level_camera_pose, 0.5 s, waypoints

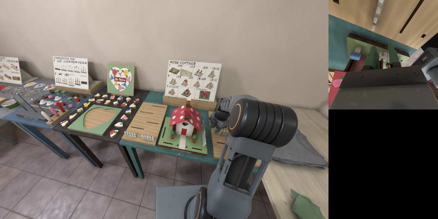R 322 550 443, 0 100 -1, 37 0 -93, 27. Base. Camera 630, 0 66 75, 100 0 0
R580637361500600499537500407027 B500500500

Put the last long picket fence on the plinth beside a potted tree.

R592638372500600500478500402027
